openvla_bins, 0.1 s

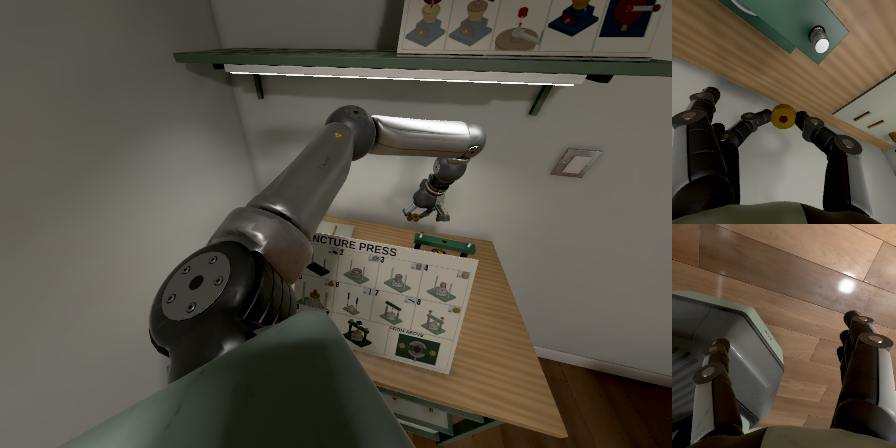R 201 1095 449, 14 79 60, 12 59 -80, 126, tips 0 -75 145, 23 74 147, 0 74 147, -23 74 147. L 276 -27 775, -6 51 86, -97 15 -17, 23, tips 0 21 144, 23 -77 145, 0 -20 146, -23 -81 144. Base. Head 58 41. Camera 1499, 0 -76 -65

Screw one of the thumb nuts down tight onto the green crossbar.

128 128 128 128 128 128 255 128 128 128 128 128 128 128 128 128 128 128 128 142 131 115 124 109 110 18 128 128 128 128 128 128 128 128 128 128 128 128 128 128 128 128 128
